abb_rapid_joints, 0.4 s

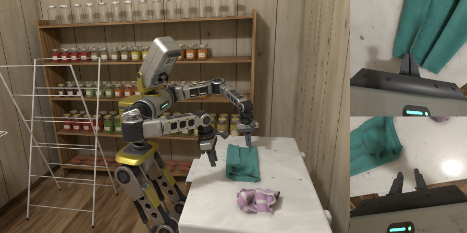R joints 107 64 -104 114 -84 74 -134, 436 -243 955, 19 17 -97, 6 -99 -16, 30. L joints 99 29 -109 82 -84 75 -23, 529 151 889, 8 2 -100, -96 -27 -8, 2. Torso joints 368. Base. Camera 724 -1401 1535, -35 89 -30, 93 36 -4
T_ROB_R: MoveAbsJ [107.5,64.1,-103.9,113.8,-84.1,74.3,-133.7], vmax, fine, tool0;
T_ROB_R: g_MoveTo 30.0;
T_ROB_L: MoveAbsJ [99.4,29.2,-109.3,81.8,-83.8,74.5,-23.3], vmax, fine, tool0;
T_ROB_L: g_MoveTo 1.9;
Set_torso [367.5];
Set_base [0.0,0.0,0.0];

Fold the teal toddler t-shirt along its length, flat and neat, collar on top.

T_ROB_R: MoveAbsJ [107.5,64.1,-103.9,113.8,-84.1,74.3,-133.6], vmax, fine, tool0;
T_ROB_L: MoveAbsJ [99.0,31.8,-109.4,84.0,-84.7,73.9,-30.3], vmax, fine, tool0;
T_ROB_L: g_MoveTo 0.0;
